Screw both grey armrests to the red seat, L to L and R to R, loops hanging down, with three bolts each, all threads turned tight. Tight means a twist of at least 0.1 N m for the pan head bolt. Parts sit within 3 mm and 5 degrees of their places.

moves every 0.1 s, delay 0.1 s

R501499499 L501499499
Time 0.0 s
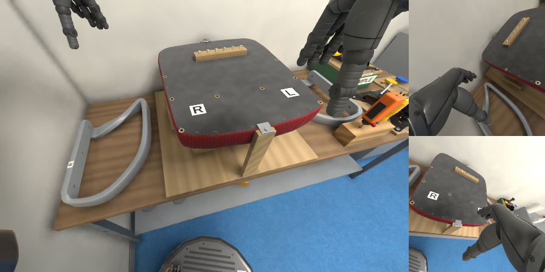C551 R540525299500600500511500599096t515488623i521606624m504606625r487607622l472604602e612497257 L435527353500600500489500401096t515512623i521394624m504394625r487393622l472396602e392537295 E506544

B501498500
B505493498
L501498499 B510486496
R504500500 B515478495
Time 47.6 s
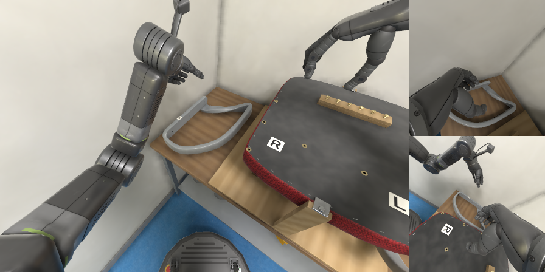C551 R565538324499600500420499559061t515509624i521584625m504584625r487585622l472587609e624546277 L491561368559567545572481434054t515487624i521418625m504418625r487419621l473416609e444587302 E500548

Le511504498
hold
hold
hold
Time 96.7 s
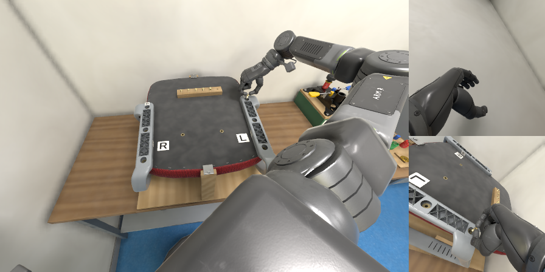C550 R547600394500600500400500496000t518535606i519556608m506544564r490542557l478541552e597540328 L372583266441528575537593494060t515491624i521416625m504416625r487415621l472413609e439618160 E457550

R498505500
hold
R499499500
hold
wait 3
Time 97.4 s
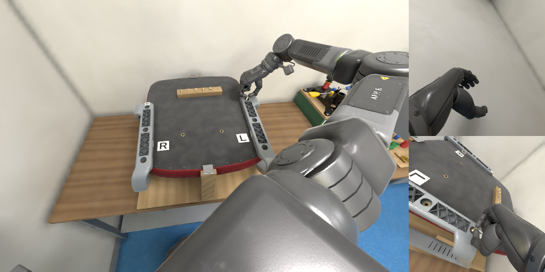C550 R547602394500600500400500496000t518535606i519556608m506544564r490542557l478541552e597541328 L372583266441528575537593494060t515491624i521416625m504416625r487415621l472413609e439618160 E457550

R499500500
R499502500
R499504500
R499505500
R499505500
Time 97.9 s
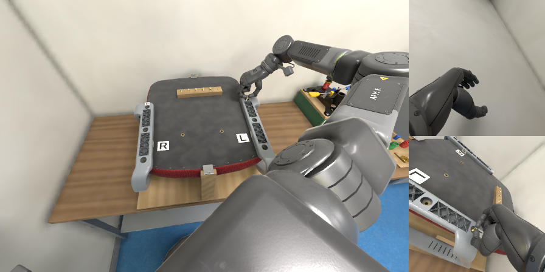C550 R547603394500600500400500496000t518535606i519556608m506544564r490542557l478541552e597541328 L372583266441528575537593494060t515491624i521416625m504416625r487415621l472413609e439618160 E457550

R499503500
R498501500
hold
hold
hold
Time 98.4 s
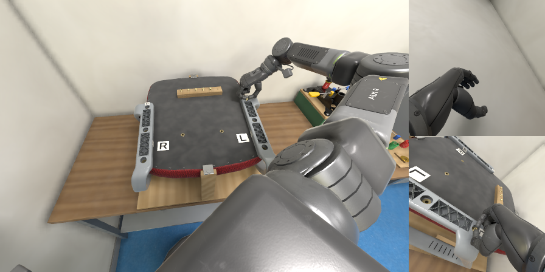C550 R547605394500600500400500496000t518535606i519556608m506544564r490542557l478541552e597542328 L372583266441528575537593494060t515491624i521416625m504416625r487415621l472413609e439618160 E457550

Rt500502499i500498499
Rt500499500i500499500
Ri500501500
Rt500498500i500502500
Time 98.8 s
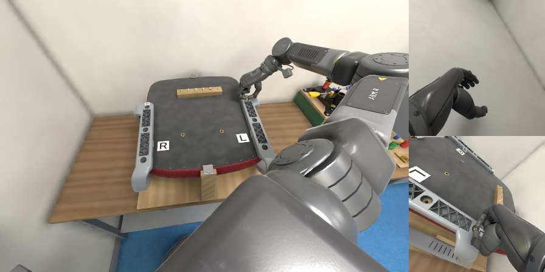C550 R547605394500600500400500496000t518535606i519555608m506544564r490542557l478541552e597542328 L372583266441528575537593494060t515491624i521416625m504416625r487415621l472413609e439618160 E457550

Rt500497500i499504500
Rt500497500i499506500m500499505r500499504l500500502
Rm500499507l500500503
Rm500499507l500499504
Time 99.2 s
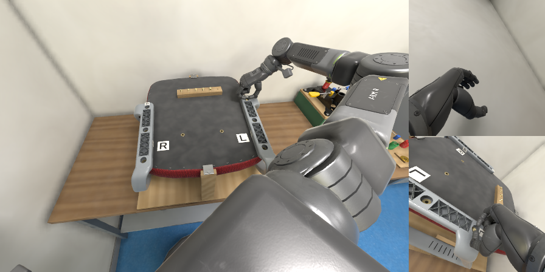C550 R547605394500600500400500496005t518532606i518560608m506544567r490541559l478541553e597542328 L372583266441528575537593494060t515491624i521416625m504416625r487415621l472413609e439618160 E457550

Rm500500502r500500502l501498505
Rm500500502r500500502l501498503
Rm500500502r500500502l501499503
Rr500500502
R499494500r500500502l500500501
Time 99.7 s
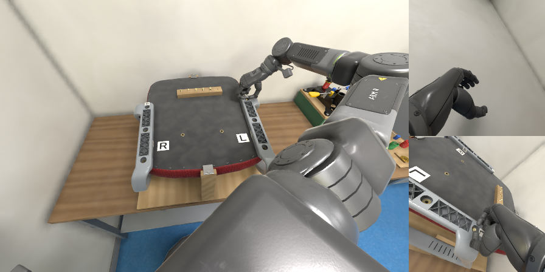C550 R547605394500600500400500496006t518531606i518562608m506543572r490541563l479539558e597542328 L372583266441528575537593494060t515491624i521416625m504416625r487415621l472413609e439618160 E457550

R499487500m500501501
R495480502500502500500
R488475505500504500500r500499501
R476477510500508500500m500500501
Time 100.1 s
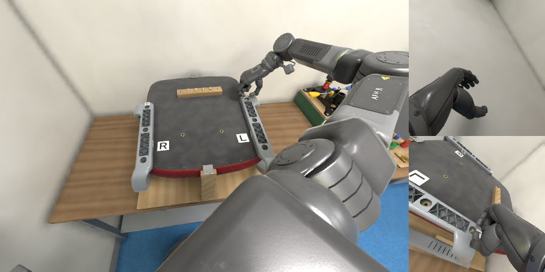C550 R547600395500600500400500497007t518531606i518562608m506543573r490541565l478539559e597541328 L372583266441528575537593494060t515491624i521416625m504416625r487415621l472413609e439618160 E457550

R463487515499513500500
R454496520500517500500r500500501
R453498522500518500500
R453497521500518500500
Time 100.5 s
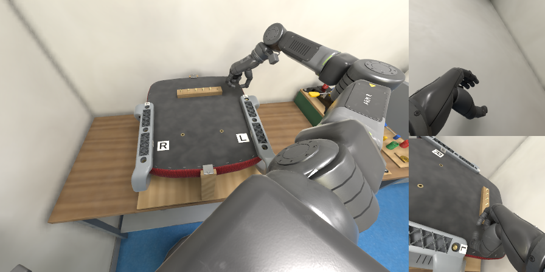C550 R534594401500600500401500514007t517531606i518562608m506543574r490540566l478539559e592549332 L372583266441529575537593494060t515491624i521416625m504416625r487415621l472413609e439618160 E457550

R453497520500517500500e471522518
R455500519501516500500e471516517
R461505517501515500500
R473509512501511500500
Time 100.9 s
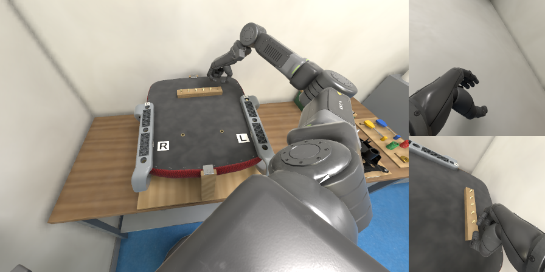C550 R515594409500600499408500538007t518531606i518562608m506543574r490540566l478539559e580559340 L372583266441529575537593494060t515491624i521416625m504416625r487415621l472413609e439618160 E457550

R488511505
R497509501
R500504499500500500500
hold
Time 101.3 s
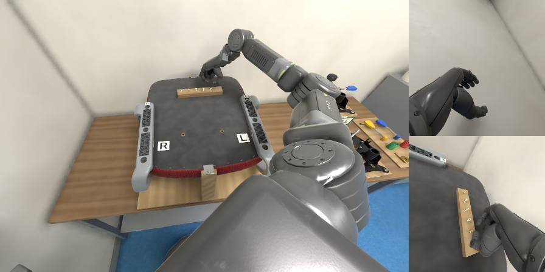C550 R508598413500600500412500547007t518531606i518562608m506543574r490540566l478539559e576562342 L373583266441529575537593494060t515491624i521416625m504416625r487415621l472413609e439618160 E457550

R499499499
hold
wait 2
R500499499
hold
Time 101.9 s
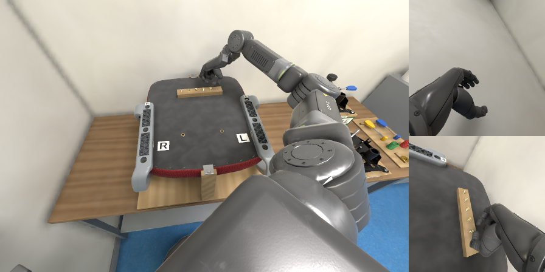C550 R508598412500600500412500547007t518531606i518562608m506543574r490540566l478539559e576562342 L373583266441529575537593494060t515491624i521416625m504416625r487415621l472413609e439618160 E457550

hold
hold
R500502499505500501500
R500506498510500502500
R500507497510500502500
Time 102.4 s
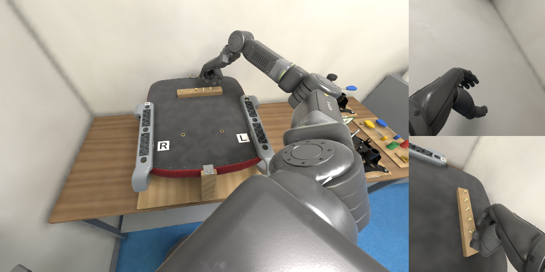C550 R508598412499600503412498547007t518531606i518562608m506543574r490540566l478539559e577562341 L373583266441529575537593494060t515491624i521416625m504416625r487415621l472413609e439618160 E457550

R499507498507499502500
R499506499
R499506500501500500500
hold
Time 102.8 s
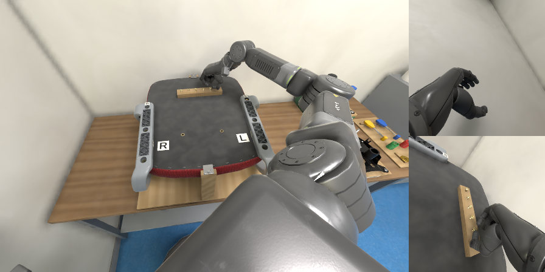C550 R508602412496599513411491546007t518531606i518562608m506543574r490540566l478539559e582561339 L372583266441528575537593494060t515491624i521416625m504416625r487415621l472413609e439618160 E457550

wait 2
Rt500502500i500497499
Rt500505500i501495499
Ri501495500
Ri501495500
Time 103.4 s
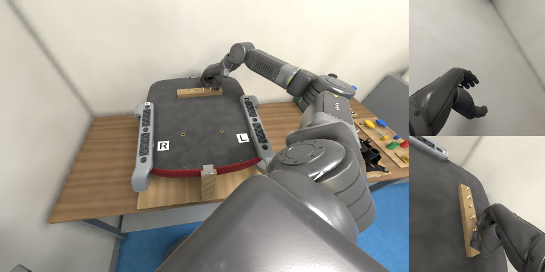C550 R508603412497599513412491546004t518533606i518560608m506543574r490540566l478539559e582561339 L373583266441529575537593494060t515491624i521416625m504416625r487415621l472413609e439618160 E457550

Ri500495500
Rt500498500i500499500
Rt500500499i500498499m500500499r500500499
R499500500t501502498i501498498m500500497r500500497l501500497
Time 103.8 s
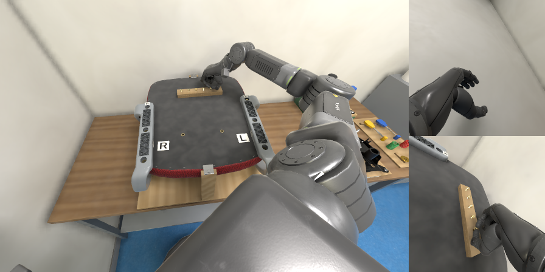C550 R508603412497599513412491546000t517535606i518556608m506543574r490540566l478539559e582561339 L373583266441529575537593494060t515491624i521416625m504416625r487415621l472413609e439618160 E457550

Rt501503498i501496498
Rm500500497r500500497
Rt500503499m500500497r500500497l501501498
Rm500500497l500501498
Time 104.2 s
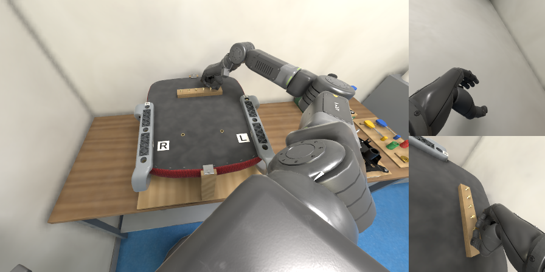C550 R508603412497599513412491546000t518535606i519556608m507543571r490540563l479539556e582561339 L373583266441529575537593494060t515491624i521416625m504416625r487415621l472413609e439618160 E457550

Rm500500497r500500497l500500498
R499499500m500500497r500500497l500500498
R499496499
R499491498m500501498r500501498l500501498
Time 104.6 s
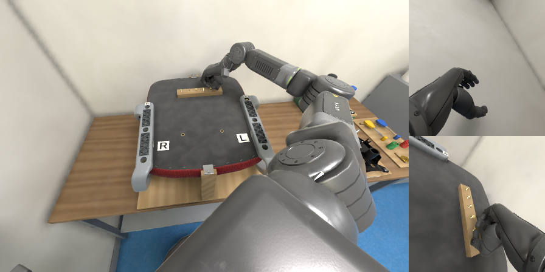C550 R508603412497599513412491546000t518535606i519556608m507544567r490540560l479540554e582561339 L373583266441529575537593494060t515491624i521416625m504416625r487415621l472413609e439618160 E457550

R499483497
R501478495
R510480486t500504498i500496498m500500499r500502499l500501500
R520485476500498500500
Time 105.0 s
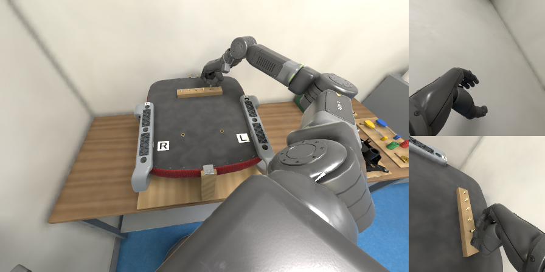C550 R509597411497599513412491546000t518535606i519555608m507544565r490541558l478541552e583559338 L373583266441529575537593494060t515491624i521416625m504416625r487415621l472413609e439618160 E457550

R528491467499494500500
R531495461497490499500
R533498458496487498500
R533499458496485498500
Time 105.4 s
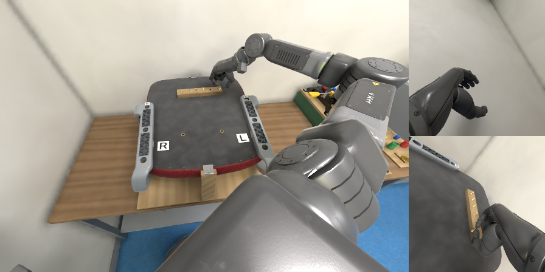C550 R519593399497599512408492539000t518535606i519555608m507544565r490542557l478541552e596543329 L372583266441528576537593494060t515491624i521416625m504416625r487415621l472413609e439618160 E457550

R533499459496484498500
R533499459496484498500
R534500458495484498500
R533500458495484498500
